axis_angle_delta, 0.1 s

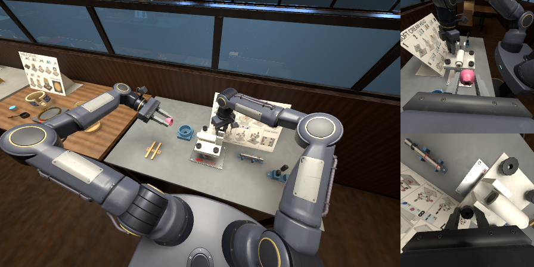R 511 43 170, 0 0 -100, -69 72 0, 35. L 415 290 281, 0 -87 -50, -100 0 0, 34. Base. Camera 45 23 744, 58 17 -79, 28 -96 0

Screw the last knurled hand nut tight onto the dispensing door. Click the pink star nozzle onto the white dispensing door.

right position: 0.0 0.0 -0.1; rotation: -0.03 0.02 1.00 6.5; gripper: 1.6
left position: 0.0 0.0 0.0; rotation: -1.00 0.06 -0.06 0.1; gripper: 2.3
base: 0.0 0.0 0.0
